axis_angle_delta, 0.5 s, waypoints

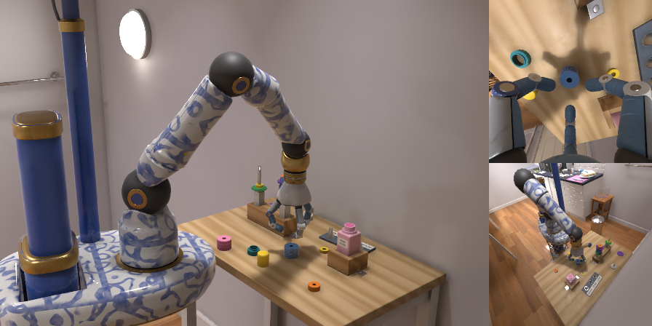R 457 29 70, 0 1 -100, 78 -62 0, 50, tips 0 -33 134, 28 16 134, -29 16 134. Base. Camera -187 -1230 725, 35 88 -31, 93 -37 0

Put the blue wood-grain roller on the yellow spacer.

position: -0.1 -0.1 -5.8; rotation: -0.09 -0.93 -0.34 0.2; gripper: 5.0; thumb: 0.0 0.0 0.0; index: 0.0 0.0 0.0; middle: 0.0 0.0 0.0
